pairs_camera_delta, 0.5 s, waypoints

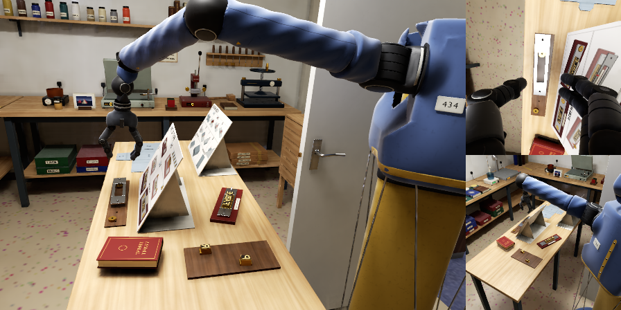R -433 -6 1221, -14 92 37, 95 2 32, 63, tips 0 -43 176, 15 42 178, -15 42 178. Base. Camera 624, 6 -94 -35

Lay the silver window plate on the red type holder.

position x=-31 y=+111 z=+39 rotation rx=-0.7 ry=+2.3 rz=-6.2 grip=-1 thumb thumb_x=+0 thumb_y=+0 thumb_z=+0 index index_x=+0 index_y=+0 index_z=+0 middle middle_x=+0 middle_y=+0 middle_z=+0 | base forward=+0 left=+0 turn_left=+0.0
